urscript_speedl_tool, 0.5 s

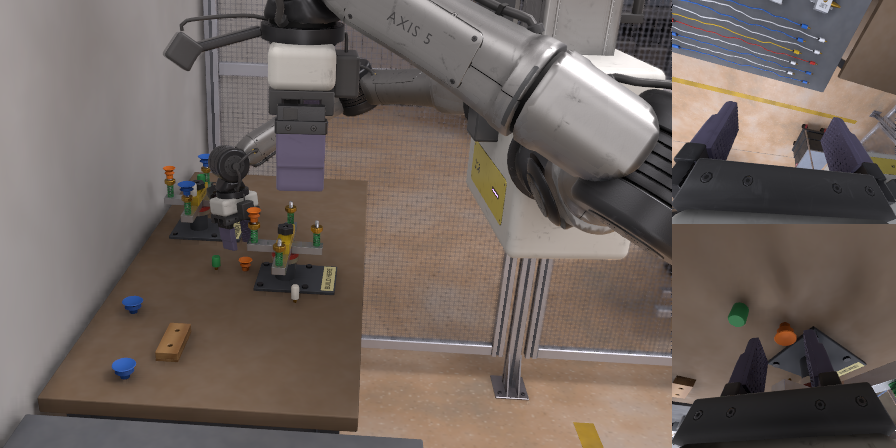R -188 676 1443, 13 98 -12, 68 0 73, 43. L -24 205 618, 0 100 0, -4 0 100, 94. Base. Camera 1592, 1 40 92, 100 -4 0

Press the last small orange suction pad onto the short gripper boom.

speedl(in_tool([0.000, 0.000, 0.079, 0.00, 0.00, 0.00]), a=5) # right
rq_move(138) # right
speedl(in_tool([0.000, 0.000, 0.000, 0.00, 0.00, 0.00]), a=5) # left
rq_move(0) # left
set_base([0.000, 0.000, 0.000])
